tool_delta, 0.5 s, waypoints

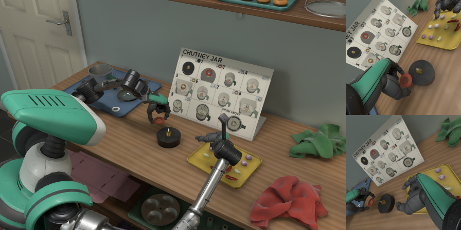R 109 754 916, -66 41 63, 75 28 60, 25, tips 15 19 124, 15 75 125, 7 43 74, -10 40 66, -21 39 60. L -60 791 1074, -2 100 0, -91 -2 -42, 25, tips 15 -18 124, 15 -73 125, 6 -44 72, -10 -41 64, -21 -39 58. Base. Camera 878, 0 58 81, 100 0 0

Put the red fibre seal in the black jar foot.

R501500500500500500501t500500500m500500500r500500500l500501499 L543481502501500506485t500497500i500503500m500500500r500500500l500500500 B500500500
